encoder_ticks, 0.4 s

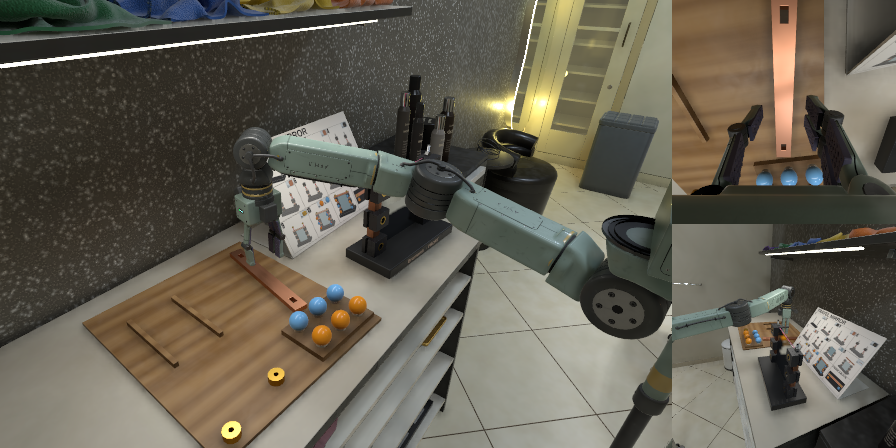R joints 9 101 -88 43 -83 100 48, 891 149 87, -1 0 -100, -23 -97 0, 54. Torso joints 618. Base. Camera 295 705 625, 50 -71 -50, -81 -59 1
2154,3201,1048,2535,1099,3185,2589,54,618,0,0,2048

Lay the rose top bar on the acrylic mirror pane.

2159,3192,1045,2547,1096,3174,2595,54,618,0,0,2048
